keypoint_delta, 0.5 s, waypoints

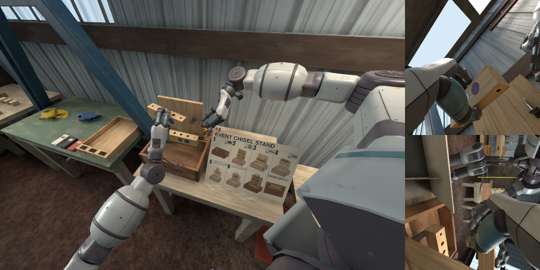R 9 418 532, -78 63 7, 2 13 -99, 17, tips 21 39 153, 30 77 155, 6 77 154. L -167 389 516, 6 -3 100, -7 100 3, 50, tips 22 -23 153, 30 -93 154, 6 -94 154. Base. Head -32 44. Camera 735, 0 69 72, 100 0 0

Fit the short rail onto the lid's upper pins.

R522492538551540528516519526t500500500i500500500m500500500 L552493567464490497451519500t502479496i500514497m499509498 B500500500
